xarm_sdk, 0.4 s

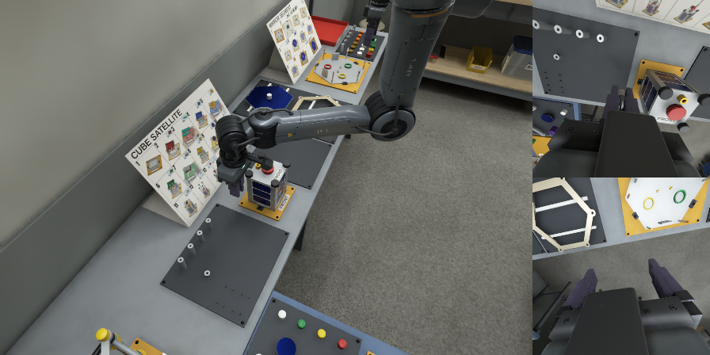R 170 -440 278, 0 0 -100, 0 -100 0, 94. L 327 401 169, 1 0 -100, 0 -100 0, 13. Base. Camera 21 858 862, 27 -59 -76, -90 -43 0
right.set_servo_cartesian([170.1, -440.4, 277.8, -180.0, 0.0, 0.1])
right.set_gripper_position(850)
left.set_servo_cartesian([326.6, 401.3, 168.6, -179.8, -0.5, 0.1])
left.set_gripper_position(114)
base.move(0.0, 0.0, 0.0)

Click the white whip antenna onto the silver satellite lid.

left.set_servo_cartesian([327.2, 312.9, 197.8, -180.2, -0.7, 0.1])
left.set_gripper_position(0)
